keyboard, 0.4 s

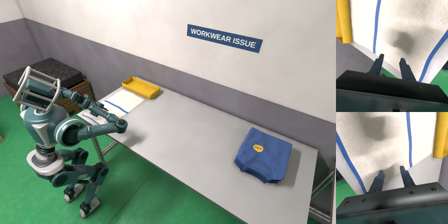R -513 1042 1183, 35 82 46, 47 -58 67, 44. L -634 1039 1275, 34 81 48, -47 59 -66, 44. Base. Camera 1923, 0 66 75, 100 0 0

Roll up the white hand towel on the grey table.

R> a17 f16 s23 k12 j8 L> a16 f17 s23 k12 j8
